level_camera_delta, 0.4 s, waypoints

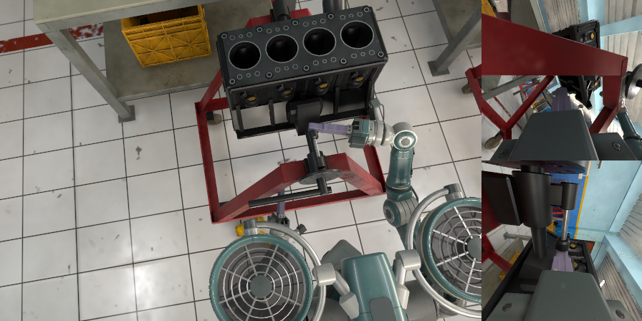R 138 933 373, -99 5 15, -5 -100 0, 0. L 64 1207 271, 4 -49 87, 25 -84 -48, 0. Camera 1690, -6 96 29, 100 6 0

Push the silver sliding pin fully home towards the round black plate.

R503499463500492500501 L501500498
